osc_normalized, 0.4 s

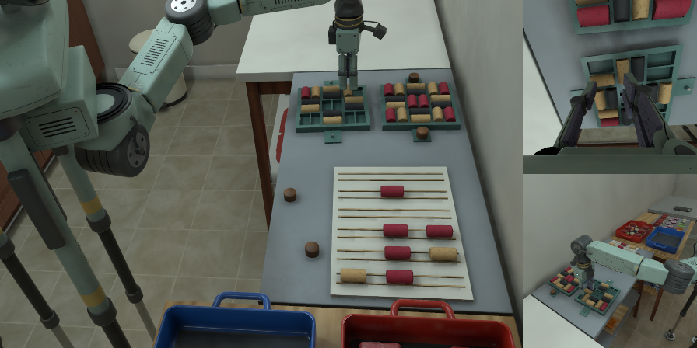R 798 203 72, 1 2 -100, -45 -89 -2, 41. Base. Camera 372 -874 795, 12 74 -66, 96 -25 -11

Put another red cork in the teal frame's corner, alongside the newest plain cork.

[-0.062, -0.449, 0.042, 0.003, -0.004, -0.451, 0.10, 0.000, 0.000, 0.000]
